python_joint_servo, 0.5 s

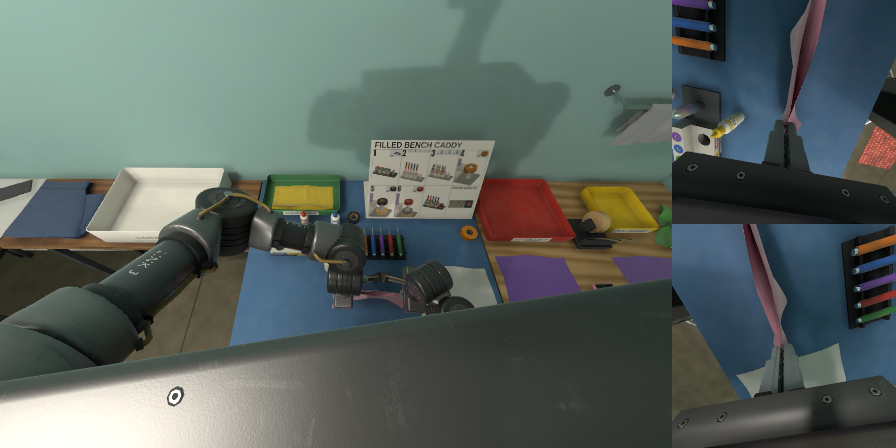R joints -23 2 -3 126 -17 -96 -58, 280 -235 120, 13 -3 -99, 97 -21 13, 3. L joints 60 -12 -111 90 -76 -38 92, 317 -62 119, 14 -4 -99, -97 21 -14, 3. Torso joints 945. Camera 117 -11 844, 51 -7 -86, -14 -99 0
right.servo_j([-0.404, 0.033, -0.056, 2.197, -0.297, -1.669, -1.004])
right.gripper.move(0.003)
left.servo_j([1.047, -0.204, -1.941, 1.578, -1.318, -0.657, 1.598])
left.gripper.move(0.003)
torso.move(0.945)

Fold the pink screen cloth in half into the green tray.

right.servo_j([-0.370, 0.050, -0.097, 2.333, -0.329, -1.751, -0.942])
right.gripper.move(0.002)
left.servo_j([1.251, -0.258, -2.042, 1.770, -1.319, -0.604, 1.873])
left.gripper.move(0.005)
